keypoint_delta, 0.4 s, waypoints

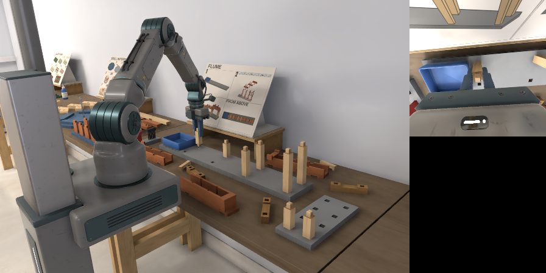R -54 463 1438, 0 100 0, 65 0 -76, 21. Base. Camera 548, -2 32 95, 100 5 0

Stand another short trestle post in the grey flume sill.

R500511500506499492492499508 B500500500
